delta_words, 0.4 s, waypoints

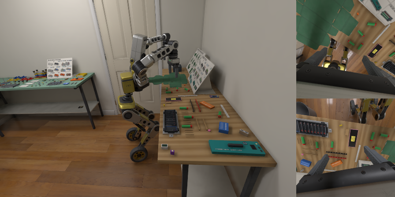R 160 353 1054, 0 100 0, -25 0 97, 110. L 152 324 1398, 0 100 0, 25 0 -97, 110. Base. Camera 612, -4 46 89, 100 9 0

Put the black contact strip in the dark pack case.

R right 1 down 2 cw 1 close 40 L right 0
